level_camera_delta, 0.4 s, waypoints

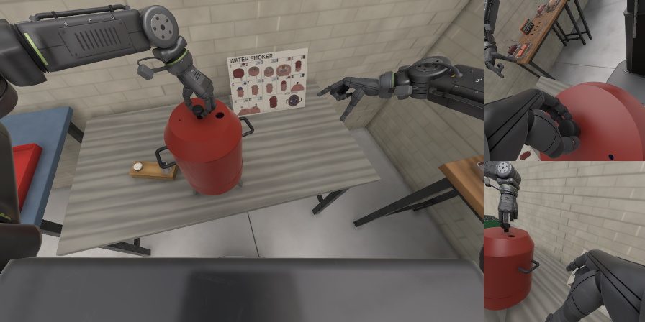R 258 395 422, -55 82 -17, -57 -21 80, 59, tips 13 -9 104, 13 88 104, 5 36 62, -8 34 55, -18 32 50. L -122 387 396, -23 97 7, -94 -24 24, 25, tips 14 -21 104, 20 -58 105, 5 -59 105, -8 -36 47, -18 -35 43. Base. Head 0 59. Camera 817, 0 86 51, 100 0 0

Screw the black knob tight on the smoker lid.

R501500500500500500500t500500500i500500500m500500500r500500500l500500500 L502499500500522501504t500503500i500497500m500498500r500500499l500500500 B500500500 E499500
